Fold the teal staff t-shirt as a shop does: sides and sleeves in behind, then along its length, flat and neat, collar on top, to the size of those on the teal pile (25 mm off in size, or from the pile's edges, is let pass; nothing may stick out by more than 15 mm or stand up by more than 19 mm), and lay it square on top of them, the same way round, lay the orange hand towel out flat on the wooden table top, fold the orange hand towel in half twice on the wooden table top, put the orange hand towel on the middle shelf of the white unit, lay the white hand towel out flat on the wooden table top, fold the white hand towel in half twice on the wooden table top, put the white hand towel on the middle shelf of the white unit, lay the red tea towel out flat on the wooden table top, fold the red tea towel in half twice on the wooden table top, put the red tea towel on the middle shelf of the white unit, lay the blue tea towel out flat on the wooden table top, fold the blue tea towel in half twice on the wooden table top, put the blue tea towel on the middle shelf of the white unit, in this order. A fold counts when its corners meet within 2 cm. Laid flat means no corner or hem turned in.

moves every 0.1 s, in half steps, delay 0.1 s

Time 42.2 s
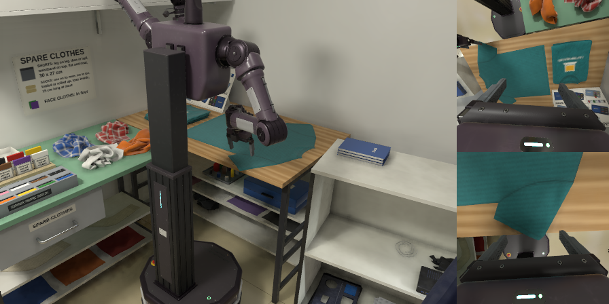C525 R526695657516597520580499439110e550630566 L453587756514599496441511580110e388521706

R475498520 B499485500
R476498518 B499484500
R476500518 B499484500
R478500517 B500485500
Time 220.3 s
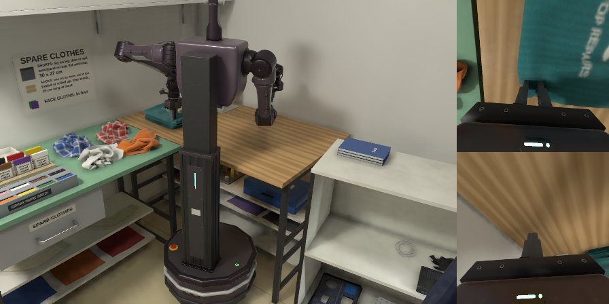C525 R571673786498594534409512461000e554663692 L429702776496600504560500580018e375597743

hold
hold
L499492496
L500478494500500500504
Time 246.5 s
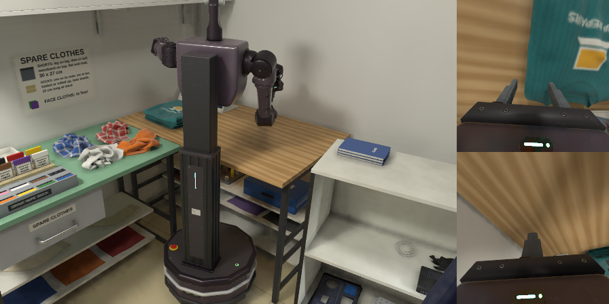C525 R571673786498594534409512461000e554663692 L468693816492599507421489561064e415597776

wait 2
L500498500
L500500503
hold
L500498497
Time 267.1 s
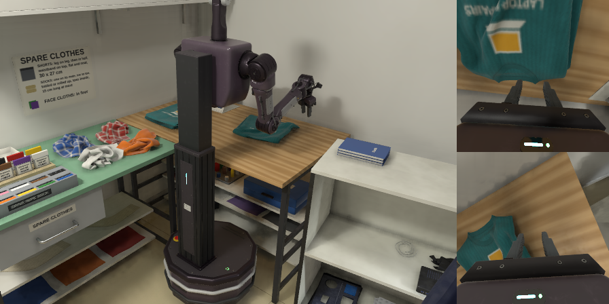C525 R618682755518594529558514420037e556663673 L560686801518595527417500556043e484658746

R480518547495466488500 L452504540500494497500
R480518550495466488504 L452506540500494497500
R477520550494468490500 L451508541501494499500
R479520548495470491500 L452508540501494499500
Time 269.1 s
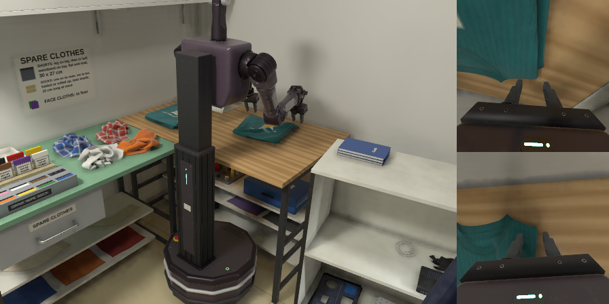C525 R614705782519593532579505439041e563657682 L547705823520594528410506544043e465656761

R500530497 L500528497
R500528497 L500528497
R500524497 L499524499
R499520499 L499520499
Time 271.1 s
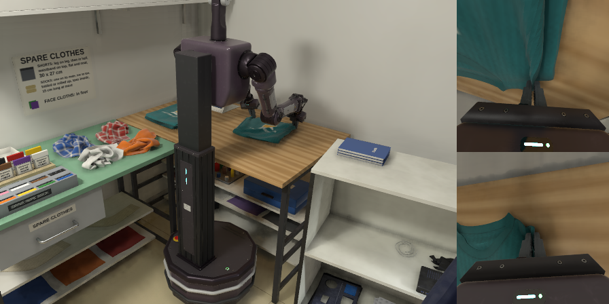C525 R611713784509591541580518443005e560657684 L551713822531592523413518547004e463656761

hold
hold
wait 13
Le509504489
L502504496e519514470
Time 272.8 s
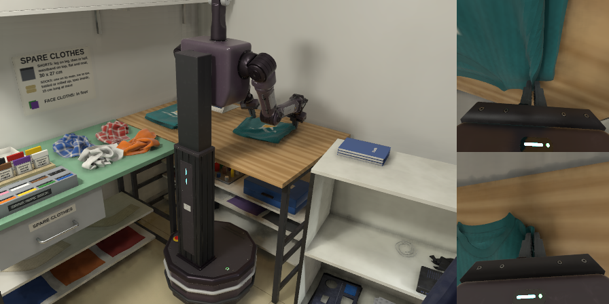C525 R611713784509591541580518443005e560657684 L551713822532592523414518547004e463657760

Le524520458
L500506494500500500500e525520453
Le525516456
Le526512460
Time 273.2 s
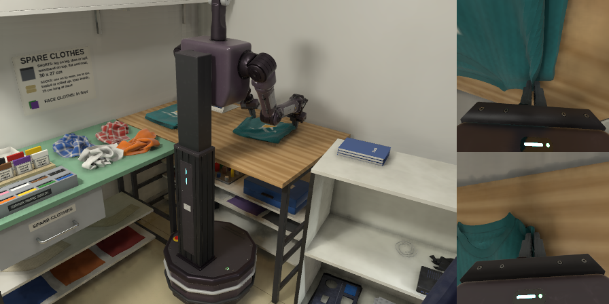C525 R611713784509591541580518443005e560657684 L551713822532592523414518547004e468661750

Le526508463
Le527506468
Re513496502 Le523504474
Re527494497
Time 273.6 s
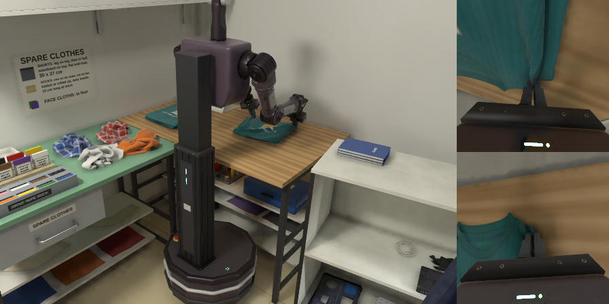C525 R611713784509591541580518443005e561657684 L551713822532592523414518547004e473663742

Re536492495
Re539490495
Re541486495
R499502499499500501500e544484498
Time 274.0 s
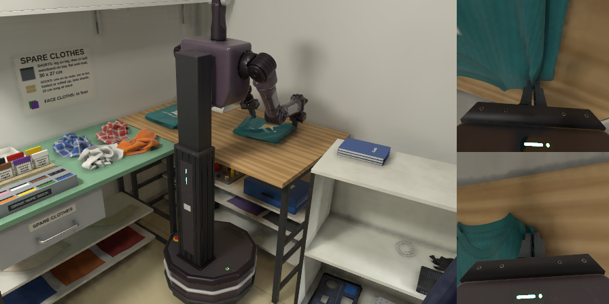C525 R611713784509591541580518443005e568655681 L551713822532592523414518547004e473662742

Re544482498
Re543478500
Re543474500
Re541474501
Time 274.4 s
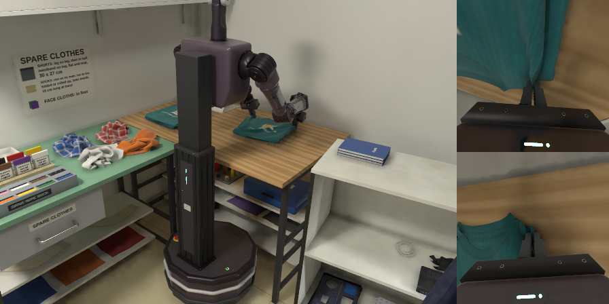C525 R611713785509591541580518443005e577651680 L551713822532592523414518547004e473663742

Re541472504
Re539468505
Re538466507
Re535466506
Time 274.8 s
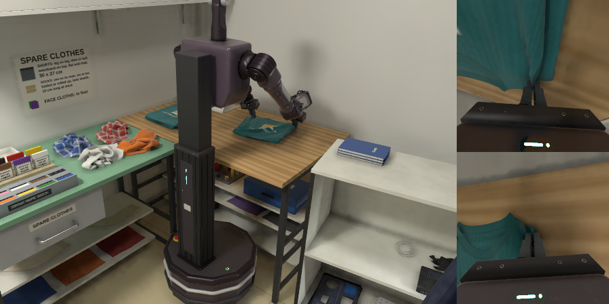C525 R611713785509591541580518443005e586646680 L551713822532592523414518547004e473663742

Re532466509
Re531464510
Re529462512
Re525462513
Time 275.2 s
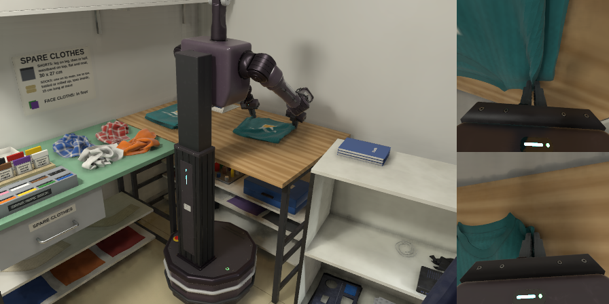C525 R610713785508591541580518443005e593638681 L551713822532592523414518547004e473663742

Re520462514
R500504497e519462515
Re517462517
Re515462516
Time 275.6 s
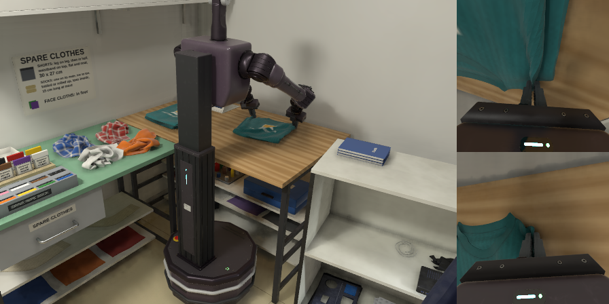C525 R611713785508591541580518443005e598630683 L551713822532592523414518547004e473663742

Re512462519
Re510462520
Re507462520
R500498494499500499500e506466516 L499502496
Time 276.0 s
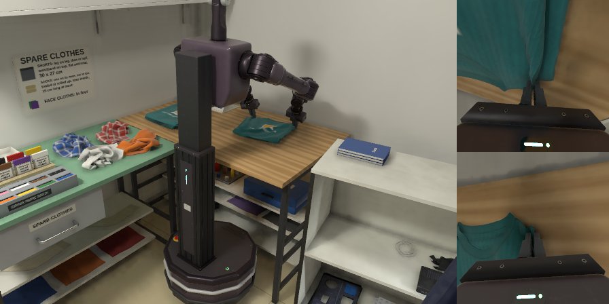C525 R611713785508591541580518443005e601622686 L551713822532592523414518547004e473663742

R499490496497500497500 L499494496500500503500
R498480494496498496500 L496482493501502504500
R495466494496496493500 L495468491505502506500
R493458493495496491500 L494458490507502507500
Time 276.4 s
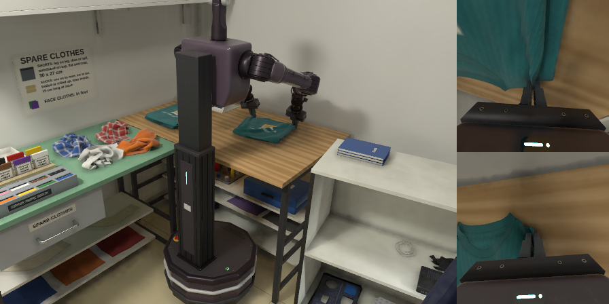C525 R611709784511591539582514444004e603618686 L551709821529592525414514548004e472663742

R491454490493496493500 L489454488507502507500
R489454488493496493500 L489454488507502507500
R491454490495496491500 L488454487505502509500
R488456487495496491500e505472506 L490454485505502509500
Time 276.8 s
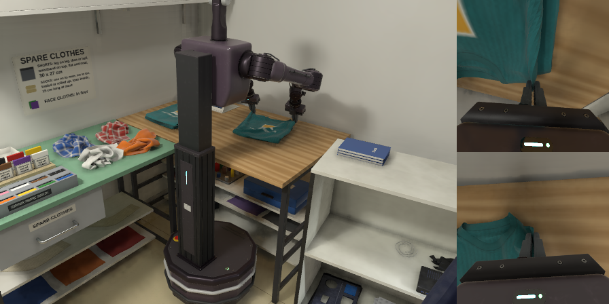C525 R609699782515592535584507446004e605613686 L549699818524593529414507550004e469663743

R488452487493496493500 L488454484507502507500
R488450484495496494500 L485452484505502506500
R487452482498498494500 L487450482504502504500
R486450481500498494500 L487450479504502502500
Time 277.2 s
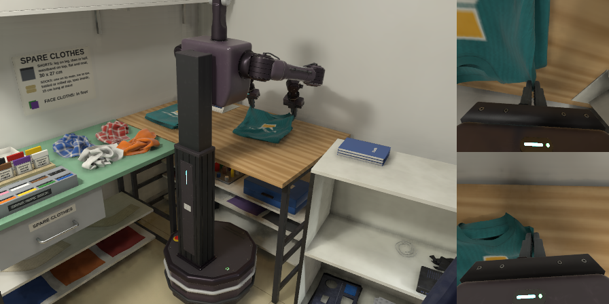C525 R606689779519592533586500448004e607607685 L546689815520593532414501551004e467663743

R483448478 L484448476504500499500
R483444475503500497500 L482446473504500499500
R480444472506500498500e514466480 L479444470504500499500
R481444469 L479446468504500499500
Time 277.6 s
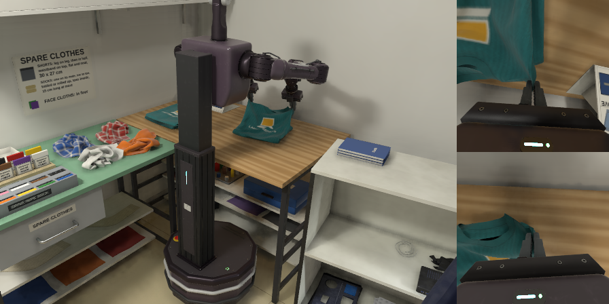C525 R603677774521591536586500449004e611601679 L543677809521591535414500551004e465665741

R479446468503500497500 L479446468503498497500
R479448468503498497500 L479446468503498497500
R479450468503498497500 L478450466504500499500
R479452468504500499500 L477452465506500498500
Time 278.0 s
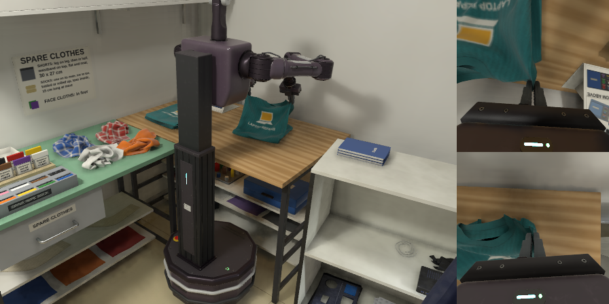C525 R598666767523590538586500449004e613597674 L538665802523590538414500551004e463665738

R476452467506500498500e511468479 L475452466506498498500
R475452466504498496500e505446482 L474454464504498499500
R477454465503498497500e504446478 L474456462503498497500
R479460468503498497500e503458479 L477460465503498497500
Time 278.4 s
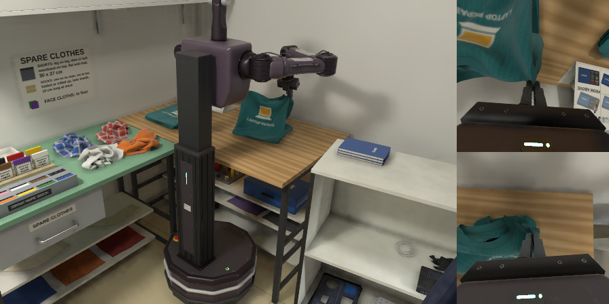C525 R594656761524588542587500450004e615587668 L534657795524588542413500550004e460666737

R482470473e499464487 L482470473504500499500
R487482482501500499500e499472493 L487482482e493500507
L493492493500500500500
hold
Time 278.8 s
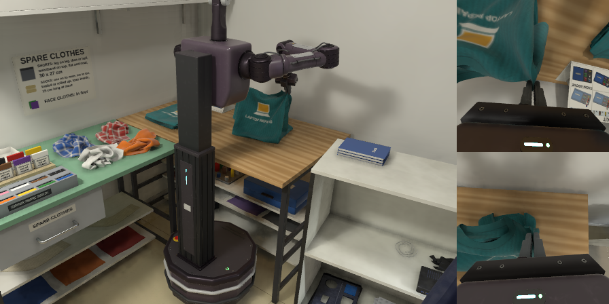C525 R591651756525586544587500450004e615581666 L530651790525587544413500550004e459666737

hold
L499498499
R497496497
hold
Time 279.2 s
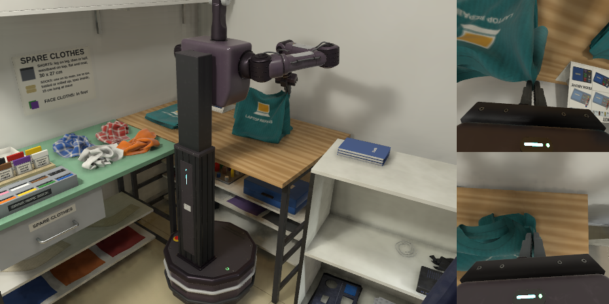C525 R591651756525587543587500450004e615581666 L530651790525587543413500549004e459666737

L497498497
L499498496
hold
hold
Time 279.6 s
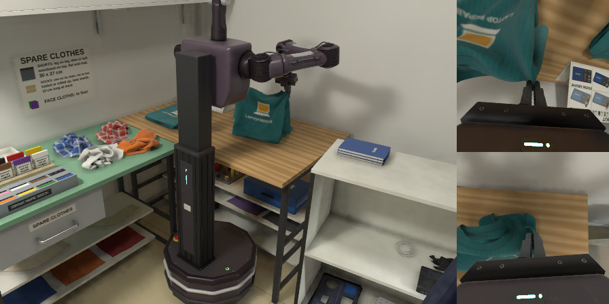C525 R591651756525587543587500450004e615581666 L531651790525587543413500549004e459666737

hold
hold
B497499500
B488498500
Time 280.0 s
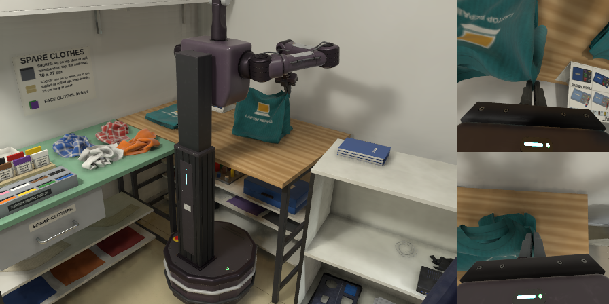C525 R591651756525587543587500450004e615581665 L530651790525587543413500549004e459666737

B477496500
B466494500
B456492501
B448491501
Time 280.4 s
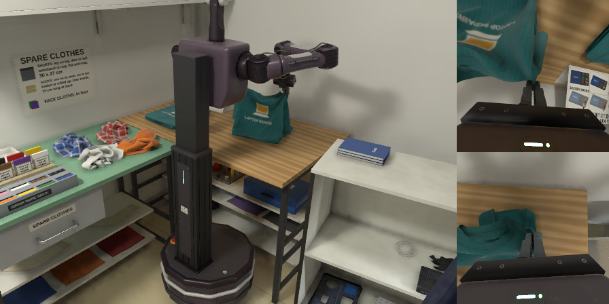C525 R585651746525587543587500451004e608581653 L525651780525587543413500549004e451666724

B442490500
B438489500
B436489501
B437489501
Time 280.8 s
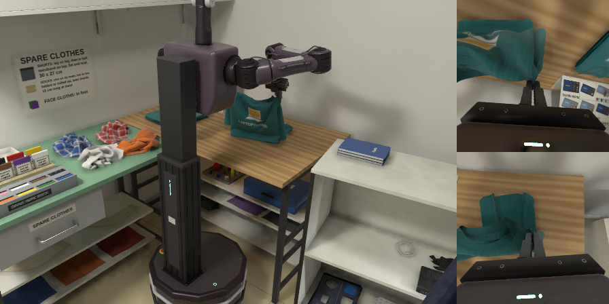C525 R572651723525587544587500451004e594581630 L511651757524587543413500549004e438666701

B440489500
R499500501 B444490500
B450491501
B459493501
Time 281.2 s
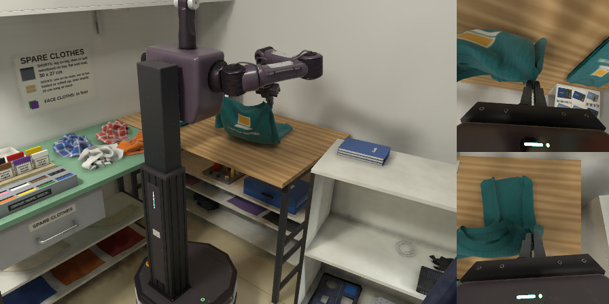C525 R559651700525586544587500451004e582582608 L498651733525587544413500549004e425666679

B469494500
B479496500
B490498500
hold
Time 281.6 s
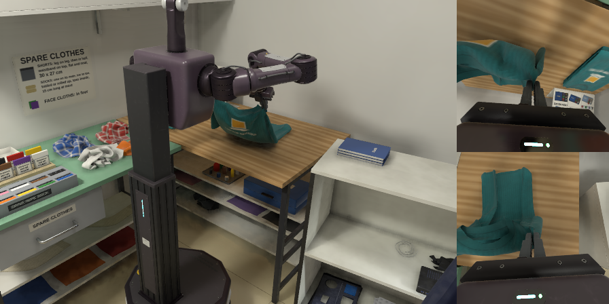C525 R553651689525586544587500451004e577582599 L492651722524587544413500549004e421666670

hold
hold
hold
hold
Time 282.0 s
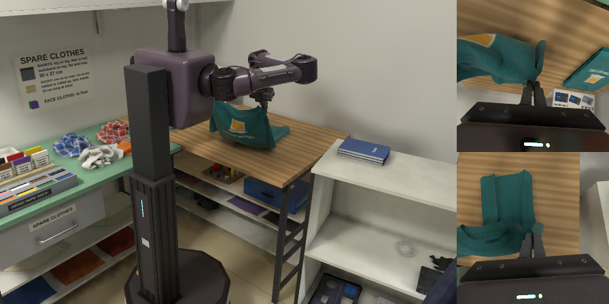C525 R553651690525587543587500451004e577581599 L492651723524587543413500549004e421666670

hold
hold
hold
hold
